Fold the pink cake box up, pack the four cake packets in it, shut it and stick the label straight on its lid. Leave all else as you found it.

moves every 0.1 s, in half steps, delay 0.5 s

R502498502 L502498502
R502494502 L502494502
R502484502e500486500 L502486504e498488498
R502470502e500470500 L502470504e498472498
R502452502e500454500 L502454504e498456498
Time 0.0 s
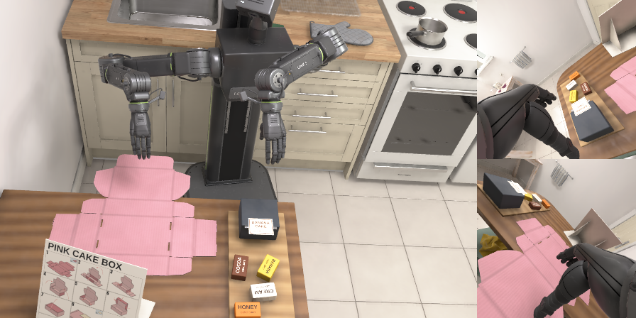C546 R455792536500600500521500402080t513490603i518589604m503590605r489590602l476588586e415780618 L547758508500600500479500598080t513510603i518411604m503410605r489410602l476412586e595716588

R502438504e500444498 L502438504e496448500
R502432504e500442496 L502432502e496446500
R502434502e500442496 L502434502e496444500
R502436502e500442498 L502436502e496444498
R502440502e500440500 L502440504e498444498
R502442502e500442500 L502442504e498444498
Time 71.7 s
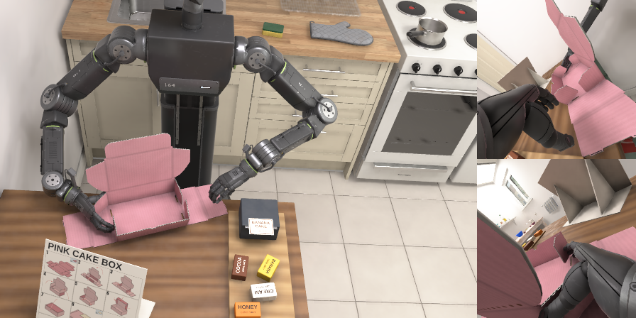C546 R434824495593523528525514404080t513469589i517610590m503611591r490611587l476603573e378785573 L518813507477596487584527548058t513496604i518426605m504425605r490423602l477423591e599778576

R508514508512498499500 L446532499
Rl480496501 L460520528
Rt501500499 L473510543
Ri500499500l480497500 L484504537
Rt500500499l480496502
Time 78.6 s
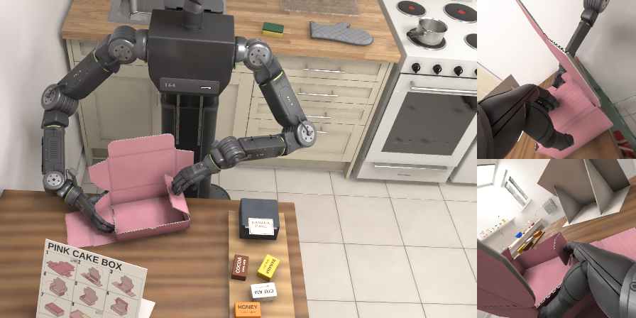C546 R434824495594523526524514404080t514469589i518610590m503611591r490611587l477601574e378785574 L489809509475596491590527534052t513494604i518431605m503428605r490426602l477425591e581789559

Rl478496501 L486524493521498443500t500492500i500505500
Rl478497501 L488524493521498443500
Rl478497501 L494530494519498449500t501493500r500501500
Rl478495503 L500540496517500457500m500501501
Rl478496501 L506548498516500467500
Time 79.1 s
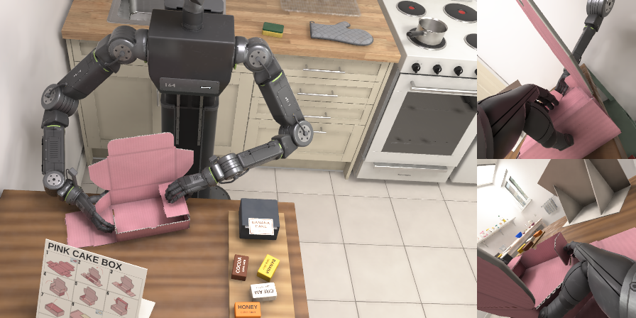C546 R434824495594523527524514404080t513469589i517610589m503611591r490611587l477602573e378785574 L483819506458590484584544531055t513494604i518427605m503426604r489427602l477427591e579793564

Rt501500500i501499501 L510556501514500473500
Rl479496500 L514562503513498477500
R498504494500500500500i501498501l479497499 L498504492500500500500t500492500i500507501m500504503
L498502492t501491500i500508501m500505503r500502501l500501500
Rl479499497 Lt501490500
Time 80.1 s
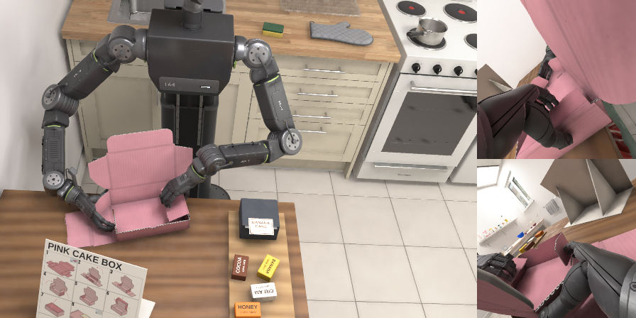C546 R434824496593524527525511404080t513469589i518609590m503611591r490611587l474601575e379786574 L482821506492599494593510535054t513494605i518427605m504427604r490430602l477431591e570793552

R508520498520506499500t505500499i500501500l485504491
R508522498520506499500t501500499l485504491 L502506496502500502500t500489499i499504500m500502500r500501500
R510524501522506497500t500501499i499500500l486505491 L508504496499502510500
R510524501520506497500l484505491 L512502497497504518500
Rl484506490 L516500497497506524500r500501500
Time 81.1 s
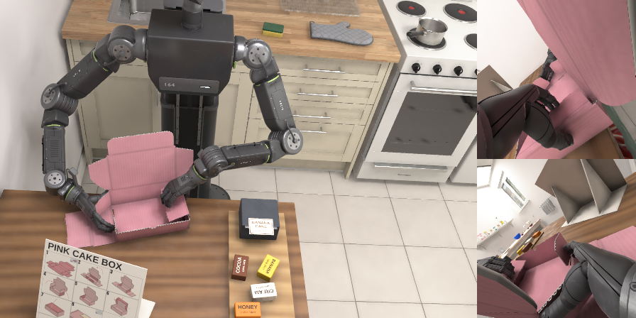C546 R435824495595521524521517404080t511469588i518610589m503611591r490611587l477602574e378785575 L482820506488599494593513534052t513493604i517429605m503427605r490432602l477431591e571792553

Rl483508486 L500508494507502486500t500493499m500503500l500502500
L500510494507500484500t500493499l500502500
Rt502500500l483508485 L498510494507500484500i501504500r500501500
Ri500499501l483508484 L500510494505500484500
L500510494t499496499i500503500m500502500
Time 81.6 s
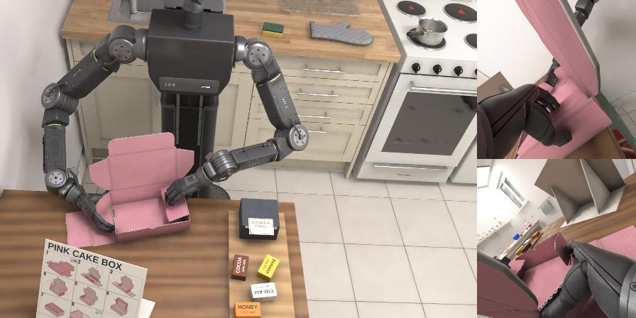C546 R435824495595522523520516403080t512469589i518610589m503611591r490611587l478603573e378786575 L484820506476597493592525530044t513488605i517432605m503430605r490433602l477433591e575792557

Rl483508484 Lt500497500i500502500m500501500
Rl483508483 Lt500499500
R504524496i501499501l483508482 Li500502500
Lt500499500m500501501
Rt502499501i501498501l483508481 Lt500499500i500501500
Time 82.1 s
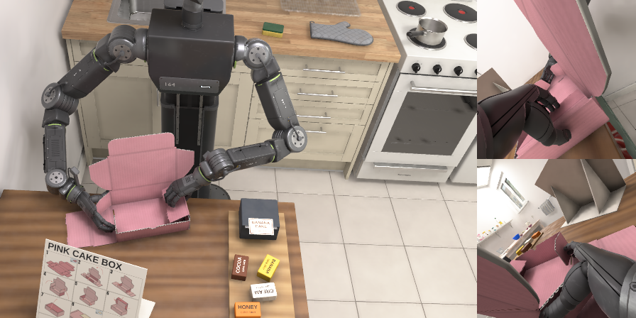C546 R435824496595522523520516403080t512469589i517610589m503611591r490611587l477604571e378786575 L484820506485599496594516530042t513487604i518433605m503431605r490434602l477436591e573791553

Lt500501500
Rl483508481
R502524496l483508480
hold
Rt504500499 L500512494
Rt502500499l483509480 L500514494504500498500
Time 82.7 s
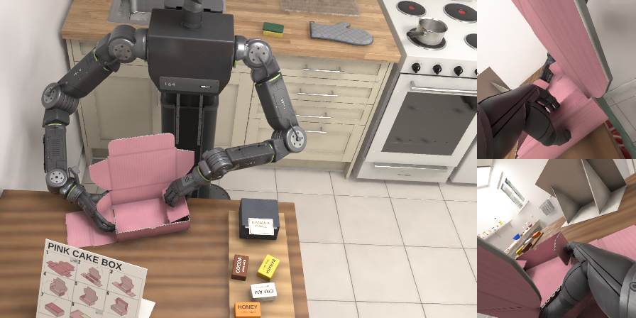C546 R435824496595522523520516403080t512469589i518610590m503611591r490611587l477604571e378786575 L484820506487599496594514530043t513487604i517433605m503430605r490434602l477436591e573791553

R496520494514498497500l482508479
R486514493508496496500t496501500i500500501l482508480 L502516494
R477508489500494494500t497501500l482507482
R469502486496494494500i501499501m500499501r500500501l484507484
R469500486496494496500t501500500i500494505m500493505r500494505l497495507 Lt500502500i500499500r500497500l500494500
R477498485498492496500i500488508m500488509r500488509l503486519 Li500499501m500503501
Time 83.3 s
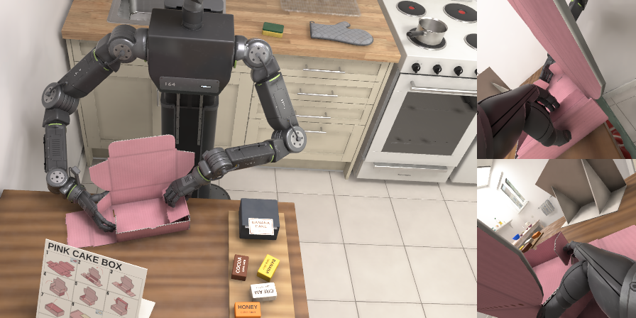C546 R436824496595522523520516403080t514468589i518610590m503611591r490611587l476605570e378786575 L484820506487599496594514530043t513488604i517433605m503430605r490434602l477436591e573791553

R487498483500490498500t502500500i500486510m500488509r500488509l505486518 L504512500r500497500
R495500482500488498500i500487509m500488508r500489508l504490511 Lm500504501r500499500
R497500482500488500500t501505504i500498500m500501498r500497503l503495505 Li500501500m499505501
R497500480500488500500 Li500502500
R497500480500490500500t500509507i500499499m500500499r500498501l501495504 Lm499506500r500501500
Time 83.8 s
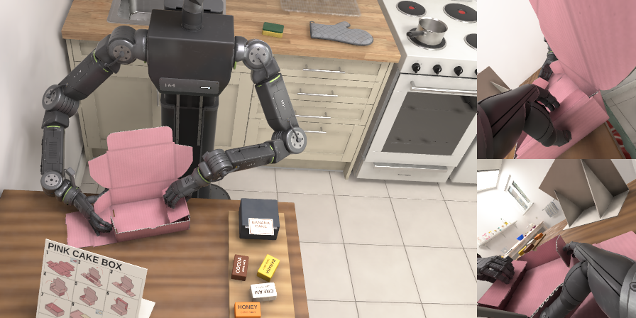C546 R432823494594522525524510403080t511469589i518609591m503609593r490610589l470611561e379786574 L484821505486599497594514530045t513489604i518432605m504429605r490433602l476435592e573791553

R499500480498490500500t500507506m500497502r500495502l500495504 Lm499507500
R509500484498492500500
R523500491498494500500t500504502i500498502l500498501 Li500502500
R540500498498498500500t500504502i500497502m500498502r500497502l500498502 Lm500507500
R552500507498502500500t500504502i500496502m500497502l500498502 Lt500498500
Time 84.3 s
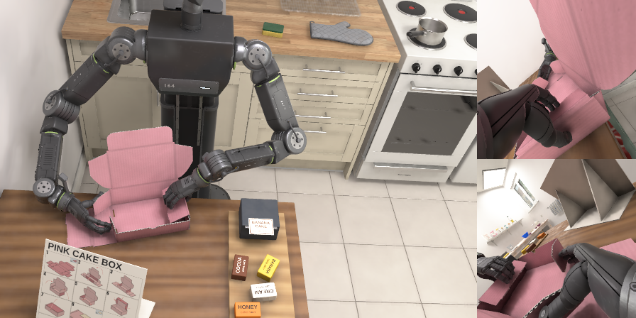C546 R429823491592521532531509405080t513472591i517596599m503599599r490597599l476596580e381787567 L484821505486599497594514530047t513490604i518431606m504429605r490431602l476430591e573791553

R559500511498504500500t500504502i500496502m500497502r500497501l500497502 Lt500497500
R559500515500506500500t501505502i500496502m500497502r500497500e501508522 Lt500495500
R559500515500508500500t500506503i500496502m500496502r500502499l500502498e501508522 Lt500492500
R557500517500510500500t501508503i500496502m500496501l500503498e501508524 Lt500489501i500499500m501503501
R545500515t500508503i500497501 Lt500488501
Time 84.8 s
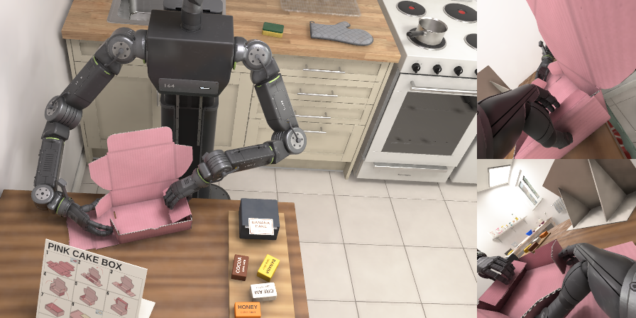C546 R431824488591521537536508407080t512480598i517594601m503596601r490592601l477590584e385787562 L484821505487599497594514530047t513492604i518432606m502431605r490432602l476430591e573791553

R527500510t500510503i500497501m500498501 Lt500487500
R502496502496502498500t500510503i500497501 Lt500486500m501503500
R478488497490502495500t500510502m500498500 Lt501486499m501503500
R462478494486502493500t500504501i501500500m500500499r500501499 Lt501485499
R460472494482500491500t500492498i501506497m500505498r500504498l500503498
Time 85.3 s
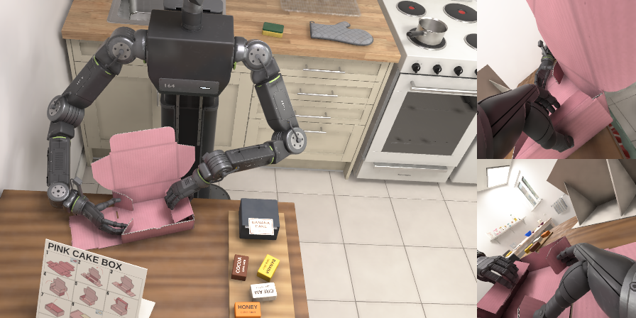C546 R441824489592521534533508406080t512486601i517588604m503591604r490590601l477588585e385789566 L484822505487599497594513531050t512496604i518433606m503434605r490432602l476430591e573791553

R472464498481496489500t499482495i500512495m500510497r500506497l500505496 Lt500486499m500504499
R488458503477492489500t499481494i500512495m500510497r500505497
R500454508475488487500t499484493i500508496m501508496 Lt500486498m500505498
R505450510475488487500t499489494m501505497 Lt500486498
R505460510481490489500t501492495l499503498 Lm500507498
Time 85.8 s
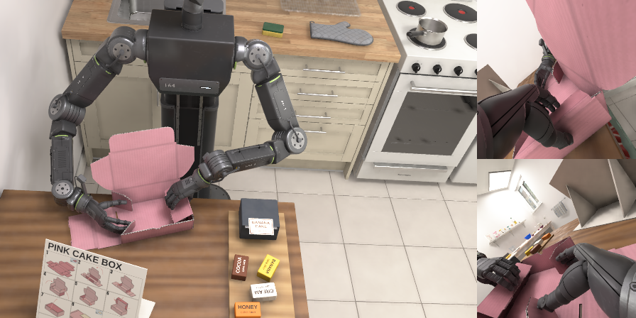C546 R443822490593521530530504405072t513501605i517584605m503587605r490592601l477590584e385790568 L485822505487599497594513531048t513492605i518432606m504431606r490432602l476430591e573791553

Rt502497498m500499500r500501500 Li500502499m500508499
R502490504494496498500t502502502 Li500503499
R502496502t501504503 Lm500509499
Rm500499501 Li500503500
Rl500499500 Lm500510499
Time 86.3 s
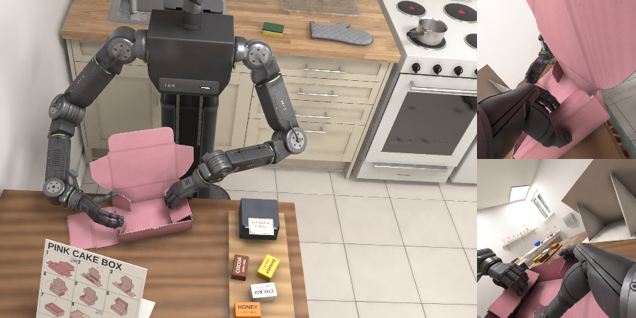C546 R440814490593518532534486407080t511480598i518597599m504599600r490598597l477594582e385790568 L484822505488599497594513531047t513489604i518430606m504429605r490432602l476430591e573791553

Rt500501500 Lt500488499i500503500
Lm500511499
Li500503500
Rl500499501
Rr500499500l500500501 Lm501511498
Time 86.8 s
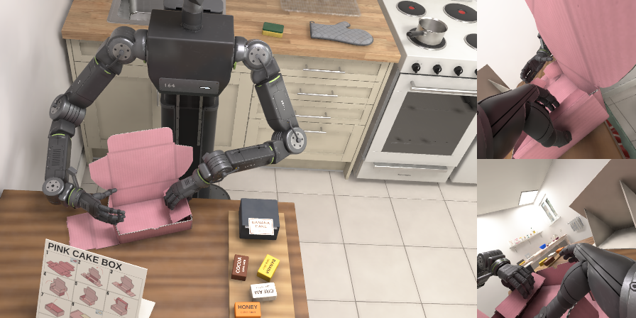C546 R440811491593518534537480409080t513480598i518598599m504598600r490599597l476596579e386790568 L484822505487599497594513531046t513489604i518431605m503429605r490432602l476430591e573791553

R502502502496500498500 Li499503501
R504506504490500497500 Lm501511498
R506510504484498495500 Lm500512498
R506512504482498495500t500501501m500499501
R506510504484496495500t500506504i500494504m500493504r500494504l500494504 Li500502500
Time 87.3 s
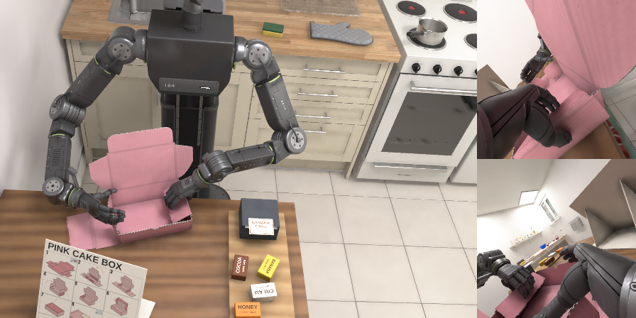C546 R440811491593517534537480409080t513481599i518598599m504598601r490599597l476595580e386790568 L484822505487599497594513531046t512490604i518432605m503430606r490432602l476430591e573791553

R502508502488498497500t500511506i500489506m500488505r500489505l500490507 Lt501488499
R502506500490498497500t500512505i500488506m500487504r500488504
R500506500492498500500t500514503i500487503m500488501r500488502l499491506 Li501502499
R498506500494498500500t500510501i500490501m500495500r499494500l498491505 Lm500511497
R498506500496498500500t500505500i500496500m500496500r499495500
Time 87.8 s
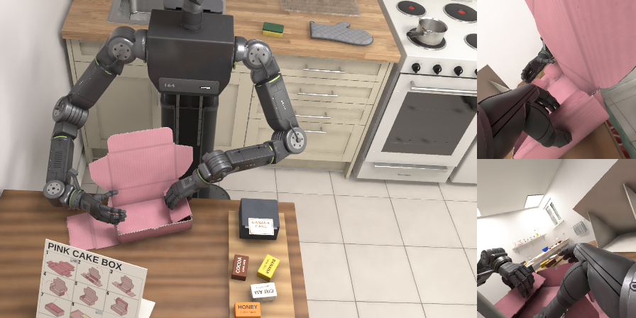C546 R441812491593518533537472411080t513481599i518598599m504598601r490598597l477595580e388792568 L484822505487599497594513531045t512490604i517432606m503431606r490432602l476430591e573791553

R498506498496498500500i500501500m500499500r499497500l497496502 Lt501487499
R500506498496498500500t500510501i500495501m500495500l497496502 Li500501500m500511498
R500506498496498500500t500520501i500489501m500493500
R498506500496498500500t500524500i500487501m500492500
R498506500t500515499i500492500m500495500 Li500501500
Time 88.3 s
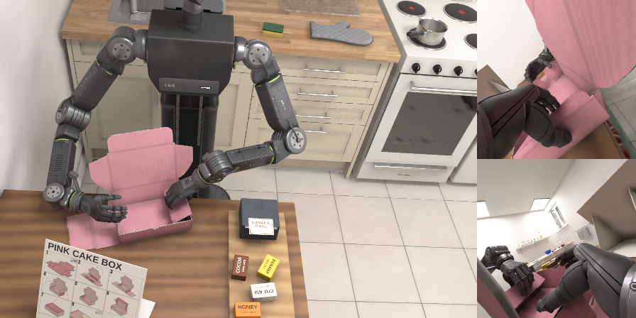C546 R441813491592519533538465414069t513499605i518579606m504582605r490582602l479584588e390793566 L484822505487599497594513530045t512490604i518433605m503432605r490432602l476430591e573791553

Rt499484499i500508499m500504500l496499501 Li499500500
Rt499479499l496498501
Rl495496502
R500504500502500500500t500490499
Rt500494499l494496502 Li501500500
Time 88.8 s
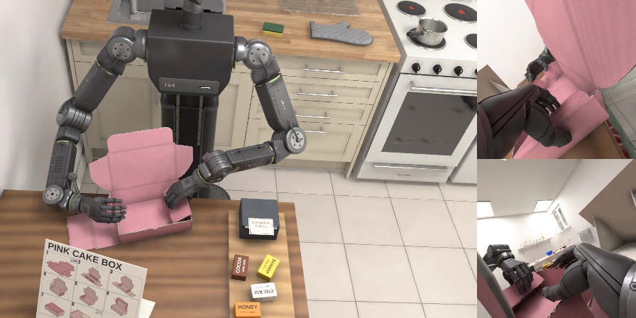C546 R440814491592520533539461416040t513519605i518569607m504574605r490580602l480582588e391793565 L484822505487599497594513530045t512490605i518433605m503432605r490432602l476430591e573791553

Rl494496502
Rl493496502
R500500500500500500500l493496502 L500500500500500500500
Rt499500500l493496502
Rt500501500l492495502
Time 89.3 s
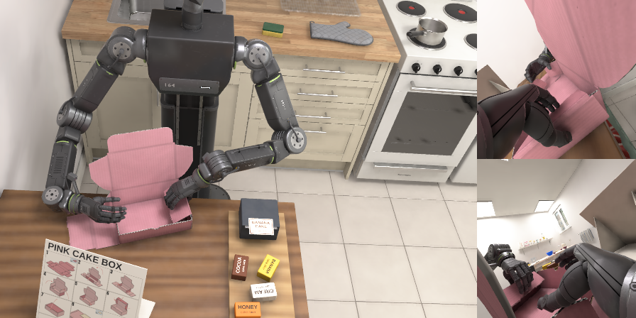C546 R440814491592521533539460417065t513501605i518579606m504578605r490579602l480581589e392793564 L484822505487599497594513530045t512490605i517432605m503432605r490432602l476430591e573791553

Rt500502501l493496502
Rt500503501l493496502
R500494502t500507501i500496500m500495500r500495500l496493502
R496474498500498502500t500505500l498494502
R490462497490496507500m500495500r500495500
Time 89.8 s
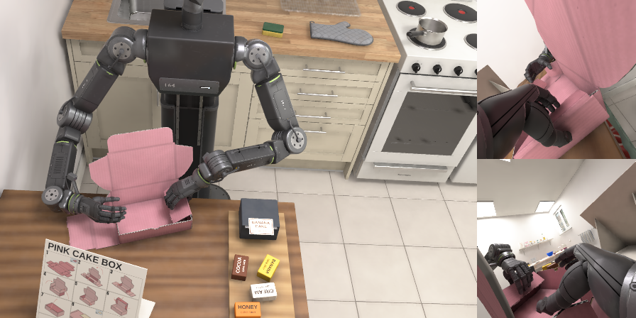C546 R440814491592521533539459418069t513497604i518579606m504578605r489579602l479579590e392794564 L484822505487599497594513530045t513490605i518432605m503432605r490432602l476430591e573791553

R486462501473490514500t500502500i500496500m500496500r500495500l499498500
R484474507457486522500t500503500e471470482
R481486511444480527500t500504500i500497500e461460478
R481492513440478529500i500498500e459454478
R479496513438478530500t500506500i500497500m500497500e459454482
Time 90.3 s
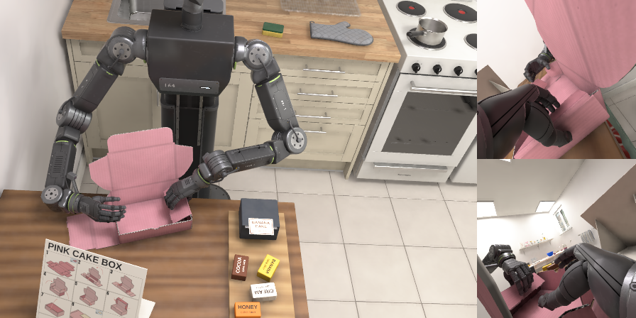C546 R440812490592522533540459418059t513503605i518575606m504574605r489575602l477574592e391793564 L484822505487599497594513530044t513489605i518432605m503432605r490432602l476430591e573791553

R481496513438478530500t500501500i500499500m499500500e459452488 Lm501509498
R481496515436478530500t500506500i500497500m500498500e456450491
R481496515436478530500t500498500i500501500m500501500e460456498
R481498517436478530500e462456504 Lt500489498
R481498517438478530500e463456508
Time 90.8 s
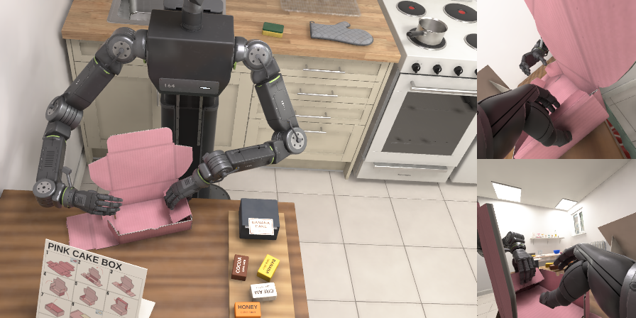C546 R436809492582547532556443439051t513507605i518571606m504571605r489571602l477572592e385787562 L484822505487599497594513530044t513489605i518432605m503433605r490432602l476430591e573791553

R481498517438478530500e465458514
R481500517438478530500 Lm500509499
R481500517436478530500 Lm500508499
R483500517436478530500 Lt499490499
R483500517438480530500
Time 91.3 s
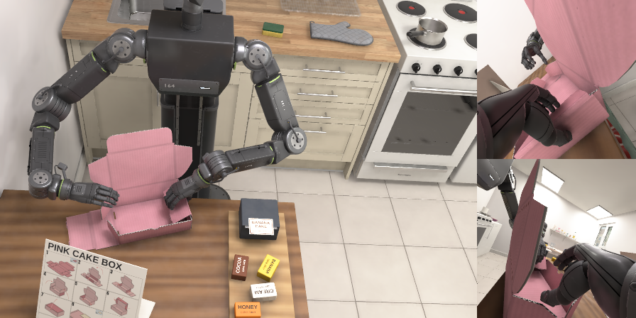C546 R431809494565574516575439476049t513509605i518571606m504570605r489571602l477572592e376778561 L484822505487599497594513530044t513489605i518432605m504433605r490432602l476430591e573791553

R489510513446482527500t500503500i500497500m500497500r500497500l500497500
R502530504463486518500t500509499i500496499
R516548493477492511500t500501500i500500499m500498500r500499500l500499500
R527562484t500505500i500497500m500498500r500499500l501500500
R529558482t500498500i500500501m500499500l501500500 Lt499491499m500507499
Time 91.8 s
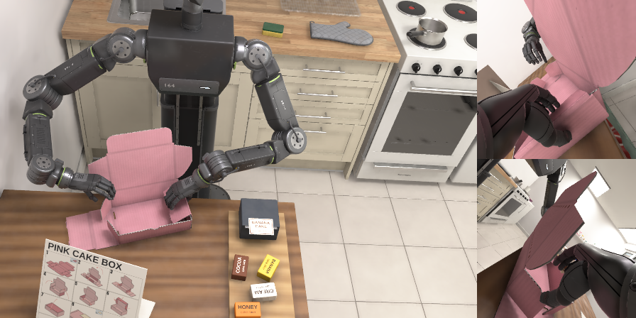C546 R427810496549587491587452509050t513508605i518571606m504571605r489571602l477572592e370771565 L484822505487599497594513530044t513489604i518432605m503432605r490432602l476430591e573791553

R521540489l500499500
Lt499491500
hold
hold
Lt499492499
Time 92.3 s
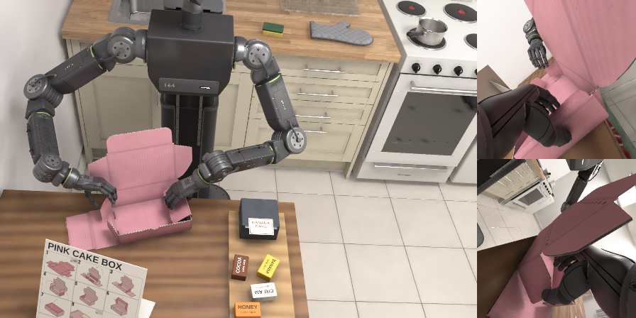C546 R427816495539588472591469528043t513512605i518569605m504568605r489569602l477570592e370771567 L484822505487599497594513530044t513489604i518432605m503433605r490432602l476430591e573791553

Rt500502500i500498499m500498500r500498500l500498500
R502500500500498500500t500505500i500495500m500495500r500495500l500495500 Lm501506499
R504500500500496502500i500495500m500495500r500495500
R506502500500494502500t500505500i500495500m500495500r500495500l500495500
R508502500498494502500t500504500i500494500m500495500r500495500l500495500 Lt500493499
R508502502498494502500t500504500i500494500m500495500r500495500l500495500
R508502502t500504500i500494500m500495500r500495500l500495500
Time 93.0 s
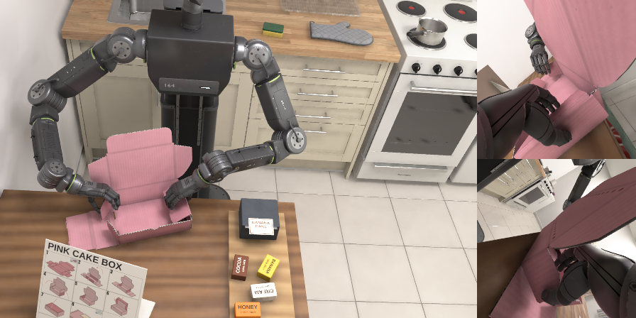C546 R430821493539588472591469528042t513512604i518567605m504566605r489567602l477568592e372775566 L484822505487599497594513530044t512489605i518432605m503432605r490432602l476430591e573791553

R508502502498494502500t500504500i500494500m500495500r500495500l500495500 Lt499493499
R508502500t500504500i500494500m500495500r500495500l500495500
R508502500498494502500t500505500i500494500m500495500r500495500l500495500 Lm500505499
R508502500500494502500t500505500i500494500m500495500r500494500l500495500 Lt499494499
Rt500505500i500494500m500495500r500494500l500495500
